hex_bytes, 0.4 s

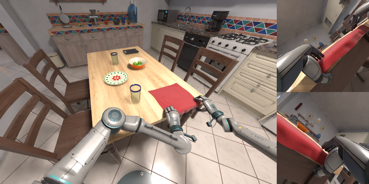R 447 551 454, -19 68 71, -17 -74 65, 67, tips 15 6 122, 21 88 123, 4 88 122, -13 89 119, -28 89 104. L 225 550 356, 3 73 68, -3 68 -73, 62, tips 15 -9 122, 21 -86 123, 4 -86 123, -13 -86 120, -27 -87 105. Camera 538, 0 69 73, 100 0 0

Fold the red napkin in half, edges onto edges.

7F781579080080080059180381A7FE8007E27FE7FF7EF8007FF7B38007FF7CE80D8077CB76E8008008006B18037DD7F280082680080081D8007FF84980080183E811
